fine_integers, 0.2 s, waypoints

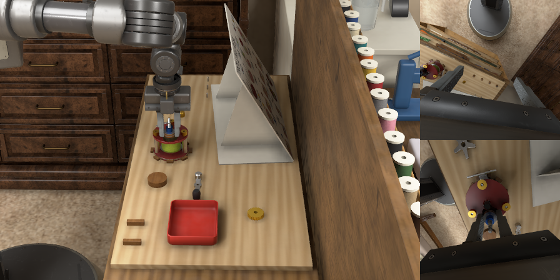R 464 -240 956, 0 1 -100, 97 -23 0, 27. L 307 77 1149, 0 0 -100, 0 100 0, 110. Base. Camera 243 -1721 1912, 18 82 -55, 98 -22 -1
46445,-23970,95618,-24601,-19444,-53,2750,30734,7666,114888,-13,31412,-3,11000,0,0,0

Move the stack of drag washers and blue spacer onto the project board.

46460,-23982,96358,-24605,-19444,-54,1964,30728,7659,114891,-14,31411,-4,11000,12,0,1
